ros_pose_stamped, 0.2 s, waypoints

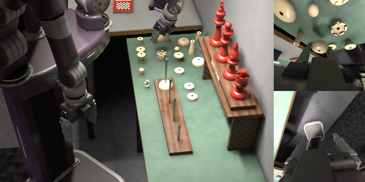R 315 -151 202, 0 0 -100, 0 -100 0, 94. L 79 561 70, -42 3 -91, -5 -100 -1, 57. Base. Camera 1049 -726 1163, -49 57 -66, 77 64 -2
right_pose: {position: {x: 0.3149, y: -0.1508, z: 0.2020}, orientation: {x: 1.000, y: 0.000, z: -0.001, w: 0.001}}
right_gripper: {position: 0.0940}
left_pose: {position: {x: 0.0787, y: 0.5608, z: 0.0697}, orientation: {x: -0.977, y: 0.024, z: 0.214, w: 0.012}}
left_gripper: {position: 0.0569}
base: {forward: 0.0000, left: 0.0000, turn_left: 0.000}

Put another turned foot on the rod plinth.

right_pose: {position: {x: 0.3148, y: -0.1512, z: 0.2020}, orientation: {x: 1.000, y: 0.000, z: -0.001, w: 0.000}}
left_pose: {position: {x: 0.0916, y: 0.5405, z: 0.1180}, orientation: {x: -0.976, y: -0.039, z: 0.214, w: -0.004}}
left_gripper: {position: 0.0509}
base: {forward: 0.0001, left: -0.0001, turn_left: 0.000}
